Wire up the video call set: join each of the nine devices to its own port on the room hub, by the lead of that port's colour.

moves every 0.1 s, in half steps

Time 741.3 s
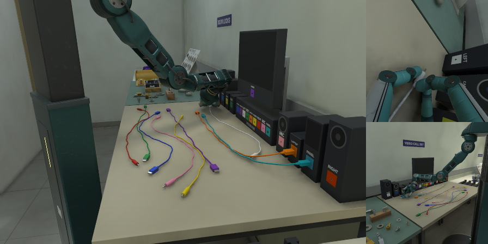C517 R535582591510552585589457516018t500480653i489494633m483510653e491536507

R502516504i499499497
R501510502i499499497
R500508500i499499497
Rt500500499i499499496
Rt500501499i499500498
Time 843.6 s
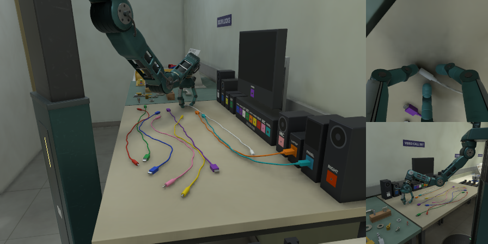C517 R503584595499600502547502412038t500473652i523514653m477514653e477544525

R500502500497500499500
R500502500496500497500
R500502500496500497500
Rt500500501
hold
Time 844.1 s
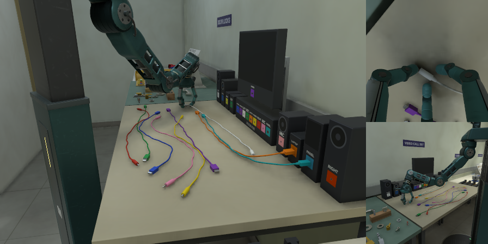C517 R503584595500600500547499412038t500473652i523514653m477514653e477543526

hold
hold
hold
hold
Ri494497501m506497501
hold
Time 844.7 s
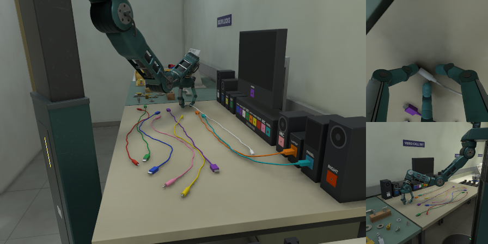C517 R503584595500600500547499412034t500472653i521512654m479512654e477543526

Ri494497501m506497501
Ri493496500m506496500
Ri492496499m507496500
Ri492495498m508495498
hold
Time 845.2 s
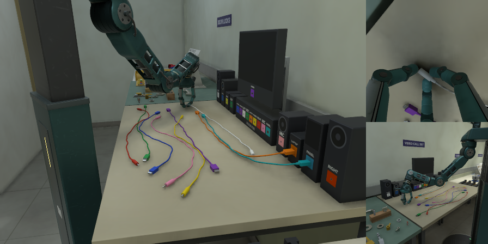C517 R503584595500600500547499412020t500472653i512507654m488507654e477543526

Ri495497498m506497498
Ri493496497m509495497
Ri490494496m510494496
Ri489494495m511493494
Ri488493494m512493493
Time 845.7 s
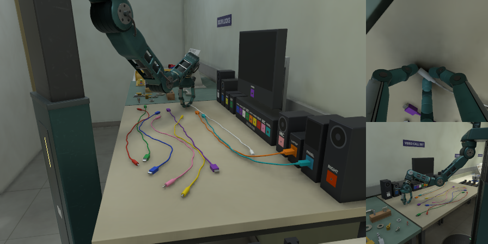C517 R503584595500600500547499412019t500472653i511506654m489506654e477543526

Ri488493493
R500502500506500504500
R501502497515500508500
R504500496524500512500i497499498m503498498
R504500496530500516500i496498497m504497497
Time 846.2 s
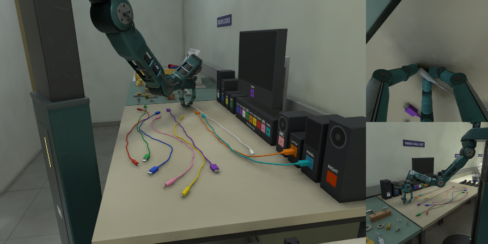C517 R503584595494599512547514413019t500472653i511507654m489507654e478546522

R504502494533500517500i494497496
R503502492533500517500i491495495
R504502494533500517500i489494494
R504502494532500520500i493496497
R504504494532500520500i500500501
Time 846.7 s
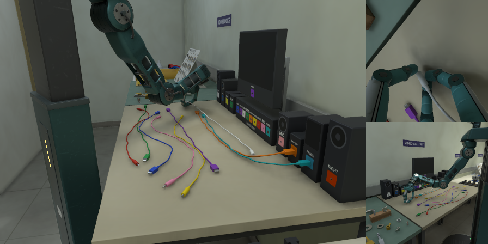C517 R503584594478589540542546422011t500472653i504502650m491505652e479552511

R504504494533500517500i504502503
R504504494533500517500i504502502
R504506494533500517500
R504506494533500517500i502501501
R502506495533500517500
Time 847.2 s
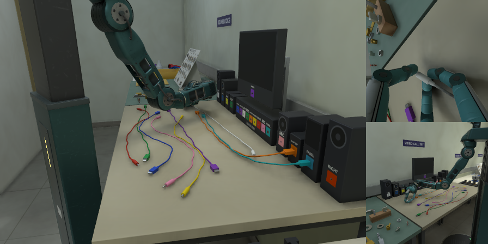C517 R504584593466568565532573440014t500472653i509505652m493504651e479555504

R503504496528500515500
R503504496522500512500
R502504499513500507500
hold
hold
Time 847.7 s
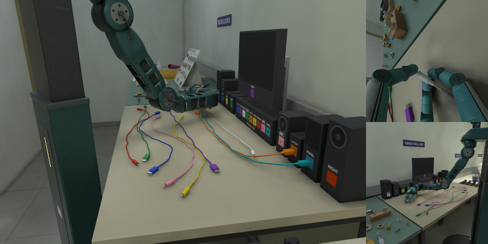C517 R504584593462556573526583450014t500472653i509505653m493504651e480555502

hold
hold
hold
hold
R501502497506490504500
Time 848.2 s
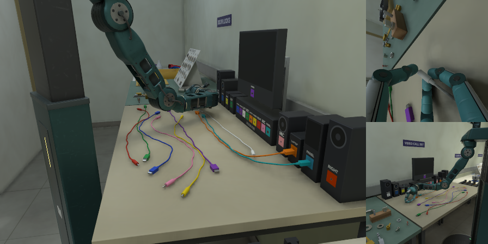C517 R504584593461556573527583451014t500472653i509505653m493504651e480555502

R504502496513482507500
R509502495513478509500
R507502496513480509500
R503500496507488505500
hold
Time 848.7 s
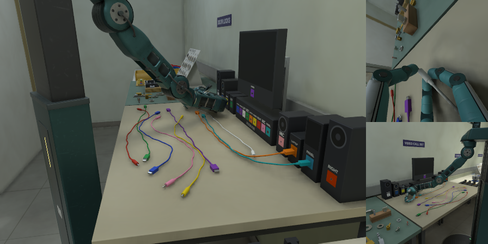C517 R505583592447546571528589463014t500472653i509505653m493504651e492545509

R497504499500498500500
hold
hold
hold
Rt500510501i501501500m498501501
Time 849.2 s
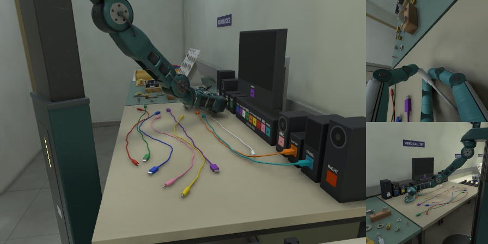C517 R505583592446546571528589464014t500473653i509505653m493504651e493544510

Rt500510500m497502501
Rt500511499
Rm498501501
Rt500505499i500500499
Rt500506498
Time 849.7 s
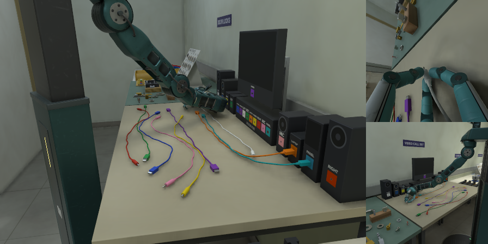C517 R505583592447546571528589464010t500485653i511506653m489506653e493544510

Rt500506498i499500498
Rt500505498i498499498
Rt500503499i497498498m501499499
Rt500500499i496498499
Rt500497501i495497499m502499498
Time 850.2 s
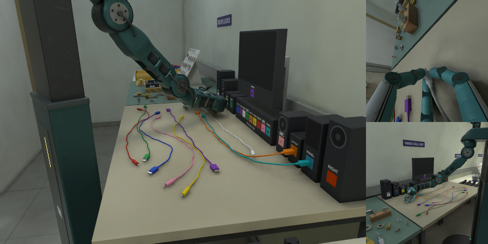C517 R505583592447546571528589464009t500488652i512507652m489506653e493544510

hold
Ri499500500m501499500
Rt500499500m502499500
Ri501501500m503498500
Ri501501500m504498499
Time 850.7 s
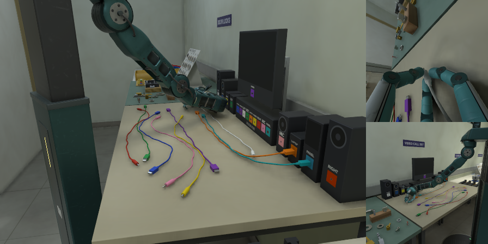C517 R505583592447546571528589464010t500485653i511506653m490506653e493544510

Rt500502499m504498499
Rt500503499
Rt500504499i498499499m501499498
Ri496498499m500500498
Ri495497499m498501499
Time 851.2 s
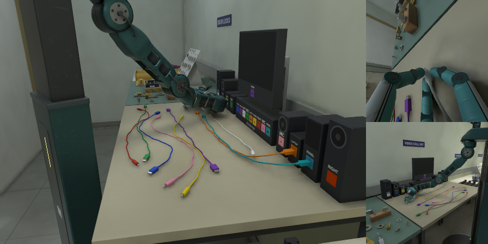C517 R505583592447546571528589464009t500487652i512507653m490505652e493544510

Ri494496498m497502499
Rt500502500i493496497m497502501
Rt500501500
Rt500506497i493496496m508496496
Rt500513493i487493492m518489489
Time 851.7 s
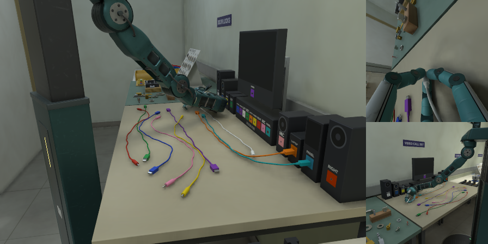C517 R505583592447546571528589464006t500488652i507504651m487507652e493544510

Rt500518489i480489485m526485482
Rt500513493i486492491m519489488
R500500500t500511494i488494492m517489489
R500496500i488494493m518489489
R500492500i488494493m518489489
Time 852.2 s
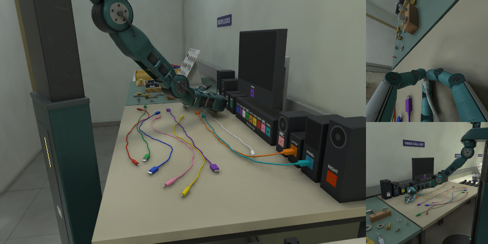C517 R505583592447546571528589464005t500489651i506504651m488507652e492545509

R500484500
R500480500i487494492m518489488
R502476499t499511494i487495492m518488488
R500480500t499511494i487495493m518488488
R500490500t499511494i487495493m518488488
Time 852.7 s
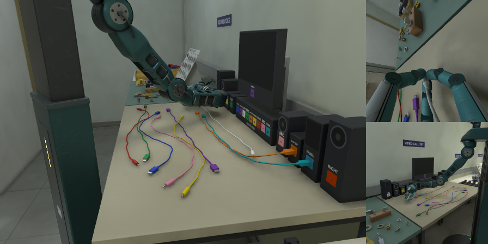C517 R505577592447546571528589464005t500489651i506504651m488507652e490548508

Rt499511494i488495493m518488488
Rt499511494i487495493m518488488
Rt499511494i487495493m518488488
R501500502499500498500t499511494i487496493m518488488
R504496504497502495500t499511494i487496493m518487488
R508494507496504488500t499511494i487496493m518487488
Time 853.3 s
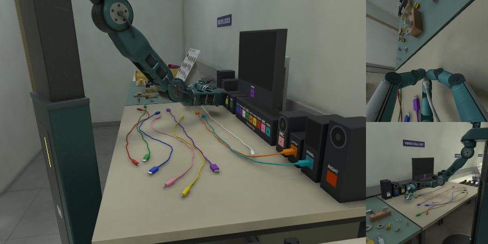C517 R506576593448548571530588462005t500489651i506504651m488507652e489548507

R512492510496504484500t499511494i488496493m518487487
R513488512494506479500t499511494i488496493m518487487
R515484517491508473500t499511494i488497493m518487487
R514484520491510469500t499511494i488497494m518487487
R513484521490512467500t499511494i488497494m518486487
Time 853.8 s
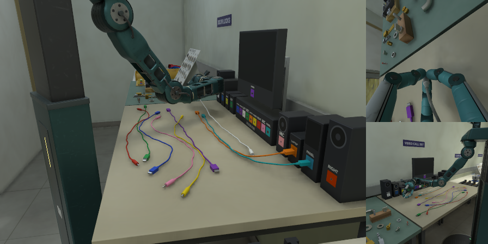C517 R510573597466563570546576454005t500489651i506504651m488507651e486550507

R510486520489514465500t499511494i488497494m518486487
R508490521489514465500t499511494i488497494m519486487
R507494523489514465500t499511494i489497494m519486486
R506498521489514465500t499511494i489498494m519486486
R508500521489514465500t499511494i489498494m519486486
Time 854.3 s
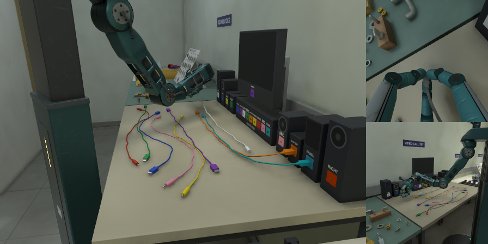C517 R512571602494575566559556442005t500489651i507504651m488507651e480553509

R509502518490514467500t498511494i489498495m519486486
R511500517490514467500t498511494i489498495m519486486
R512500514489512465500t498511494i489498495m519485486
R513500516489512465500t498511494i489498495m520485485
R512502514489514465500t498511494i489498495m520485485
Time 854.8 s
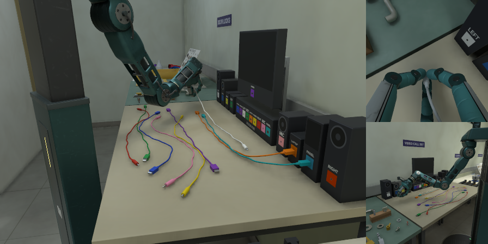C517 R517571606529577556565527429005t500489651i507504651m488507651e474554512

R512502514489514465500t498511494i489499495m520485485
R512502514489514465500t498511494i490499495m520485485
R510502515489514465500t498511494i490499495m520485485
R508502516487514466500t498511494i490499496m520485485
R504502516488512468500t498511494i490499496m520485485
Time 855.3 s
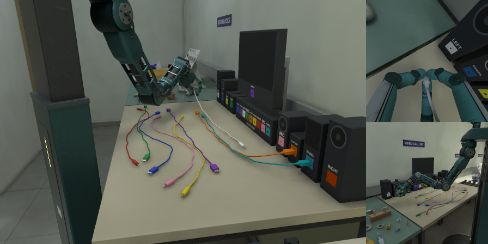C517 R520570609555570545561503421005t500489651i507504651m488507651e468554516

R504502516490512467500t498511494i490499496m520485484
R503504514491514464500t498511494i490499495m520484484
R503502514491514464500t498511494i490499495m520485484
R505502515489514465500t498512494i490499495m519485485
R511502512489514465500t498512494i490499496m519485486
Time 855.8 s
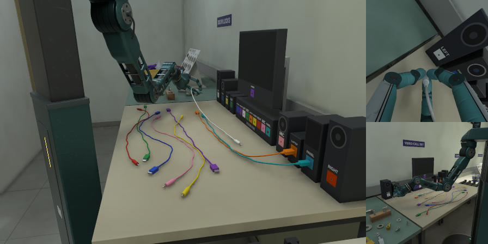C517 R522570613579553531548478415005t500488652i507504652m489506650e462553520

R514504511489512465500t498513494i490499496m519485486
R521506510489512465500t498513493i490499496m518485486
R527508509489512465500t498513493i490499495m518485486
R532510506489510465500i484491489m514492492
R534516505489508470500
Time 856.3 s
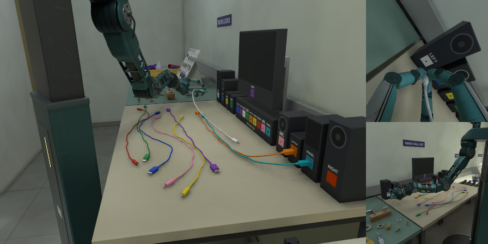C517 R528571615595527517528457414005t500488652i507504652m490506650e460549527

R535520507491504478500
R537522506494502488500
R533524503
R526518503
hold
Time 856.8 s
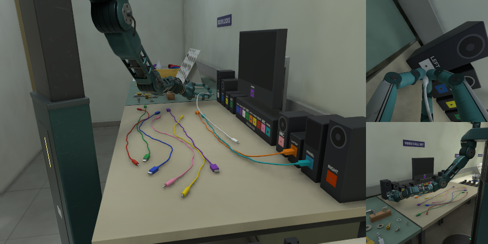C517 R537575616598517514521451416005t500488652i506504651m489506651e464543532

R503504501
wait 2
R500502500
hold
R507504501
R513504503
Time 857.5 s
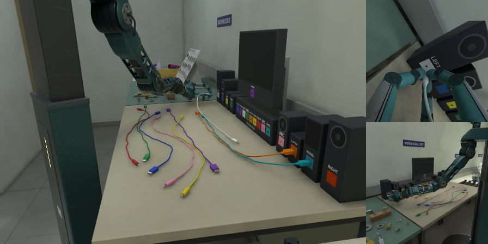C517 R537575617597517514521451416005t500488652i506504651m489506651e465543532

R517504503500498500500
R515504504
R510504502
hold
hold
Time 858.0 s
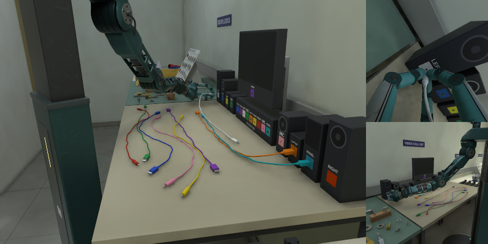C517 R540576617597517515522451416005t500488652i506504651m489506651e466541533

R504502503
R508502503
R510502502
R509502500
hold
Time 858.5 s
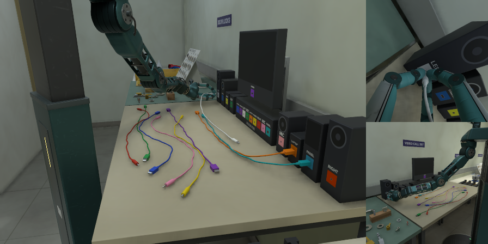C517 R542576617597517515522451416005t500488652i506504651m489506651e468540534

hold
hold
R503504501
R505504502
R507504501
R509504500t500515492i483490488m517490490
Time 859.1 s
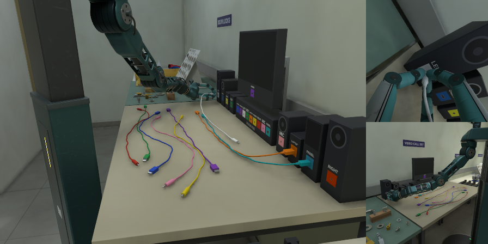C517 R542576618597517515522451416004t500488652i506504651m489506651e468539535

Rt500517491i481489486m519489488
Rt500519489i479488484m521488486
hold
hold
R507504501t500526482i471483473m530482475
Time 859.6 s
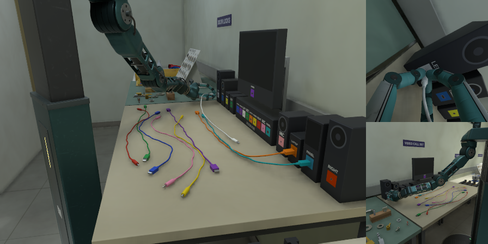C517 R542576618597517515522451416004t500488652i505503651m489506651e468539535

R507506501t500531478i466481466m535480468
R507508501t500531477m536479467
R504506500t500528479i472484471m533481469
R503504501t500498502i506504505m497502503
R504502503t500500502i504502505m499500503
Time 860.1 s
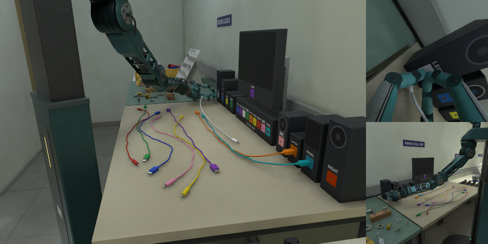C517 R544577618597517515522451416000t500489652i502501649m490506651e469538536

R506502504t500502501i503502505m501500502
R508504503t500506500i500500503m504498501
R507502501t500507499i497498501m505497500
R505502502t500508499m506496499
R503502501t500509498m508496498
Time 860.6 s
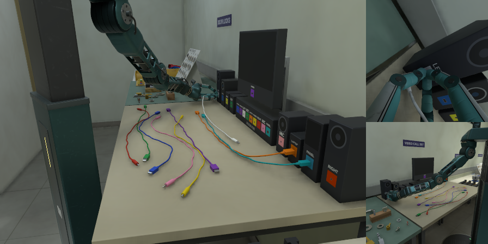C517 R545577618597517515522451416000t500490655i504502654m491505655e470536537

Rt500509498m508495498
R504502500t500509496i493496497m508495496
Rt500523486i476486482m525486482
Rt500535476i463479465m538478465
R500504500t500539469i458476454m542476455
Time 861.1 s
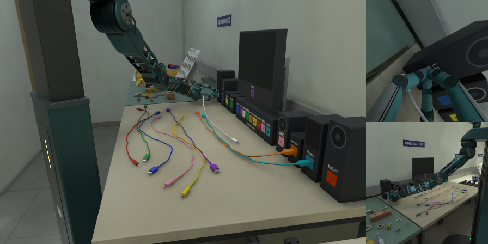C517 R545577618597517515522451416000t500493655i504502654m494504654e470536537

R500504500
Rt500538470
hold
hold
hold
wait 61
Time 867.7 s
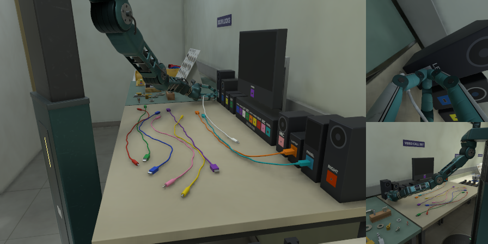C517 R545577618597517515522451416000t500494654i504502654m494503654e470536537

R499504503500496500500t500537471i459476455m540477457
R495504503499492503500t500527480i469482470m531482471
R493504504499490503500t500505493i492495490m509495490
R492502502499490503500t500489498i510506498m491505498
R493502504499490503500t500488499i512507499m490506499
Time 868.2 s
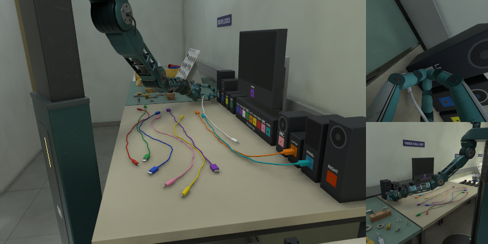C517 R544577619596519521528451418000t500490652i506503651m492504651e469540533

R490504503499490503500i511506502
R491502505499490503500
R492504502499490503500m498501501
R493502504501490502500
R493502504499488503500
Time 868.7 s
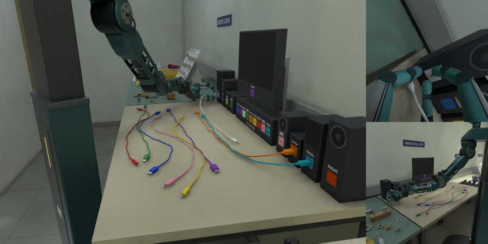C517 R541578620593522530537451421021t500481652i516509653m484510652e469544529

R493502504499488503500
R493502504499490503500
R490504503499490503500
R490502503499490503500
R495504503499492503500
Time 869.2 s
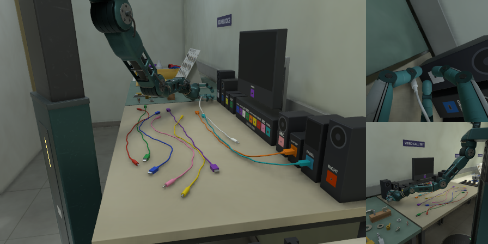C517 R539578621589524538545451425021t500481652i516509653m483510653e469547526

R497502504499494503500
R498504501498496505500
R500506500496498506500
R502506499496498506500
R502504499496498506500
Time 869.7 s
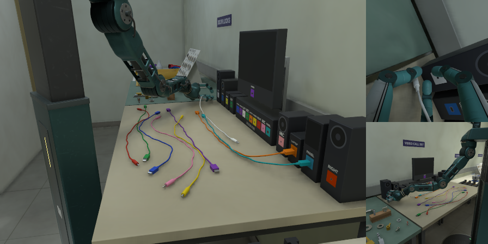C517 R539579622586529541550452428021t500481652i516509653m483510653e469547526

R502504499496498506500
R500504500496498506500
R500504500498498505500
R501504502498498505500
R503504501496498506500
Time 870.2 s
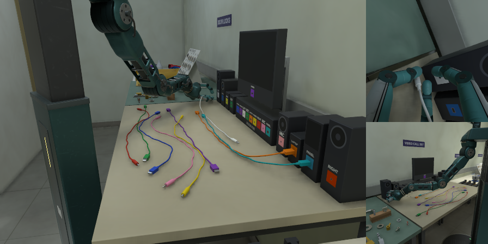C517 R539579622584534542554453430021t500481652i516509653m483510653e471546526

R502504499496498506500
R502506499496498506500
R500506500496498506500
R500504500496500506500
R500506500496500506500
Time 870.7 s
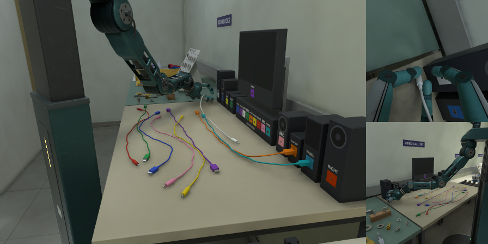C517 R539580621581541542558454433021t500481652i516509653m483510653e472545527

R500506500498498505500
R502504499496498506500
R502504499496498506500
R501504502496498506500
R500506500496498506500
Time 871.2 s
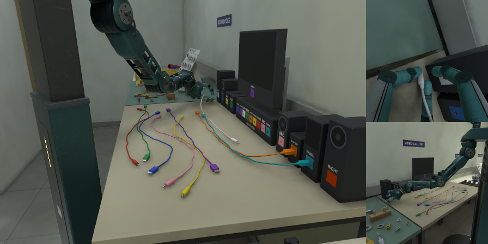C517 R539581622578546542561455435021t500481652i516509653m483510653e473543528

R502504499498498505500
hold
hold
hold
R498502501497498504500
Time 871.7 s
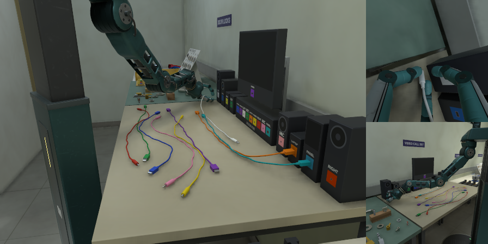C517 R539582621577548542563456436021t500481652i516509653m483510653e474543528

R496504502496496506500
R496504502495494507500
R496504502496494509500
R496502502497494508500
R496504500496494506500
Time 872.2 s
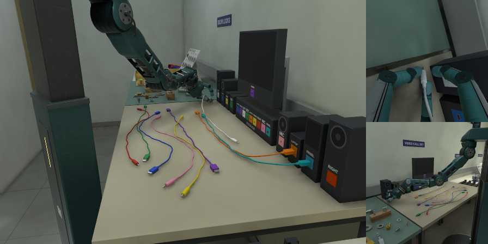C517 R538582622571555544569458440021t500481652i516509653m483510653e476541529

R496504500497496504500
hold
R500502500
hold
hold
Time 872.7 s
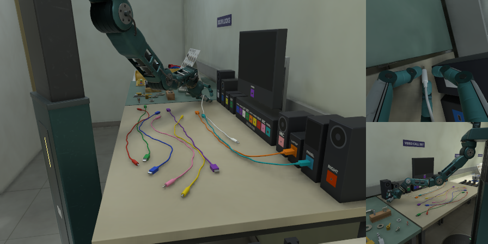C517 R537582622570556545570459442021t500481652i516509653m483510653e476541529

hold
Rt500505500i495497500m505497500
hold
Rt500505500i495497500m505497500
Ri495497500
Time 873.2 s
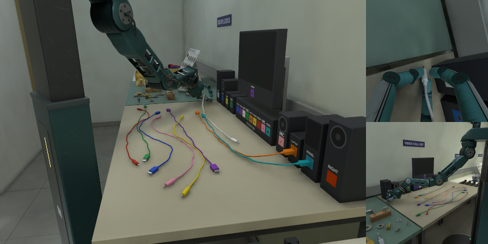C517 R537582622570556544570459442012t500485653i511507653m487507653e477541529

Rt500499500i495497500m500500499
Ri495497499m500500499
Ri494497499
Ri495497500
Rt500501500i495497500
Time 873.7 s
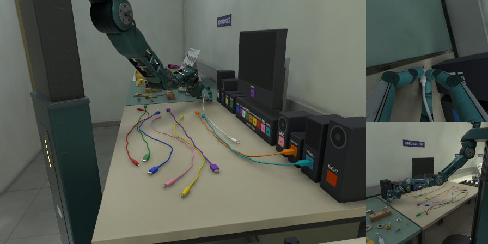C517 R537582622570556544570459442008t500484653i504503653m487508653e477541529

Rt500502499i499499499m501499499
Rt500507497i494496495m508496496
Rt500510495i489494492m512493493
Rt500511495i488493492m514492493
Rt500506497i492495495m509495495
